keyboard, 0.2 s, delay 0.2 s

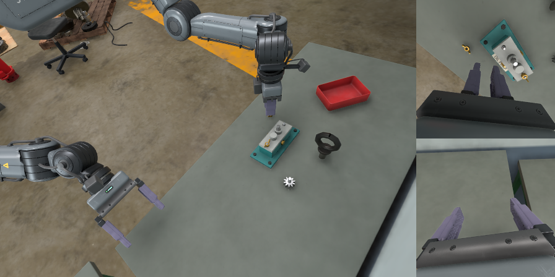R -254 502 158, 59 62 -52, -58 -12 -80, 94. L 87 546 501, 0 100 0, -4 0 -100, 23. Base. Camera 1456, -16 79 59, 98 20 0

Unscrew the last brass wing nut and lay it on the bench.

L> a4 r1 s19 e23
